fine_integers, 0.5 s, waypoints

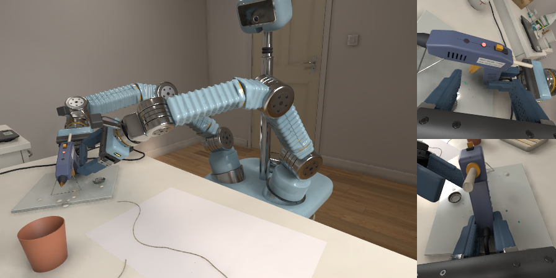R 706 -148 782, 38 73 -56, 88 -47 0, 24. L 697 -75 823, 47 -75 -45, -47 -65 59, 78. Camera 912 575 1033, -68 -68 -28, -70 72 -4
70646,-14772,78176,-20660,-12420,-10953,2448,69673,-7456,82297,21375,-3054,8556,7757

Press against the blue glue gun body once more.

70663,-14771,78195,-20640,-12402,-10987,33,65976,-1672,89384,21395,-3062,8518,7757
